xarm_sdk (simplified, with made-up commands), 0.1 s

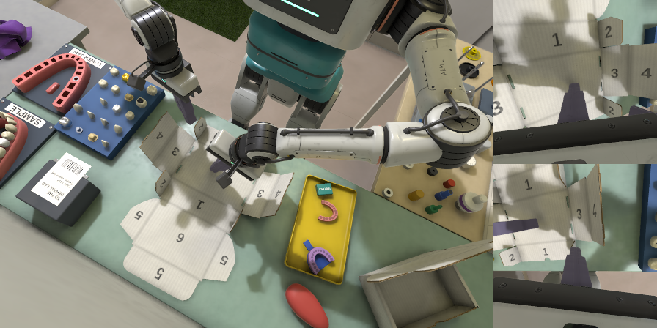R 396 -138 912, 1 21 -98, -24 -95 -21, 0. L 462 -18 860, 1 -40 -91, 5 -91 40, 0. Camera 705 143 1541, -39 -13 -91, -49 87 9
right.set_servo_cartesian([395.7, -138.1, 912.3, -167.9, 2.4, -13.8])
right.set_gripper_position(0)
left.set_servo_cartesian([462.3, -17.6, 860.3, 156.2, 0.5, 2.9])
left.set_gripper_position(0)

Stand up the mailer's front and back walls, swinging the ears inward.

right.set_servo_cartesian([399.6, -124.9, 911.9, -168.9, 5.7, -29.3])
left.set_servo_cartesian([462.3, -37.5, 859.9, 153.2, 0.1, 3.0])
